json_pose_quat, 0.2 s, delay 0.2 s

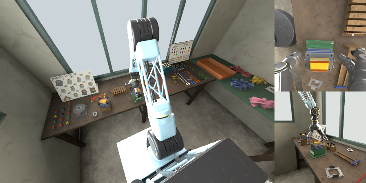R 658 -91 125, 1 0 -100, 100 -6 1, 119, tips 0 -75 176, 30 114 166, 0 68 178, -30 113 166. Camera 11 171 924, 59 -27 -76, -42 -91 0
{"arm": {"position": [0.658, -0.091, 0.125], "rotation": [0.004, 0.729, 0.684, 0.005], "gripper": 0.119, "thumb": [0.000, -0.075, 0.176], "index": [0.030, 0.114, 0.166], "middle": [0.000, 0.068, 0.178], "ring": [-0.030, 0.113, 0.166]}}

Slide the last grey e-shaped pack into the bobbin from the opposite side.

{"arm": {"position": [0.684, -0.114, 0.148], "gripper": 0.114, "thumb": [0.000, -0.072, 0.176], "index": [0.030, 0.125, 0.157], "middle": [0.000, 0.064, 0.178], "ring": [-0.030, 0.124, 0.157]}}
